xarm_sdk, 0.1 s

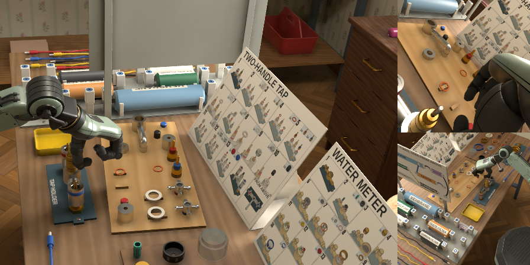R 518 127 99, 3 1 -100, 80 59 3, 15, tips 22 32 129, 23 81 131, 8 53 89, -13 48 79. Base. Camera 620 -978 929, 10 83 -55, 99 -6 9
arm.set_servo_cartesian([518.3, 127.1, 99.2, 178.2, 0.6, 126.4])
arm.set_gripper_position(114)
arm.move_thumb(22.3, 32.1, 128.5)
arm.move_index(22.9, 80.7, 130.6)
arm.move_middle(8.0, 52.6, 89.4)
arm.move_ring(-13.4, 48.2, 79.3)
base.move(0.0, 0.0, 0.0)

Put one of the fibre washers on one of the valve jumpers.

arm.set_servo_cartesian([536.2, 154.2, 88.1, 178.7, 0.4, 134.9])
arm.set_gripper_position(148)
arm.move_thumb(21.9, 29.6, 128.6)
arm.move_index(22.2, 83.1, 130.5)
arm.move_middle(8.0, 52.4, 89.0)
arm.move_ring(-13.4, 48.2, 78.9)
base.move(-0.2, 0.0, 0.0)
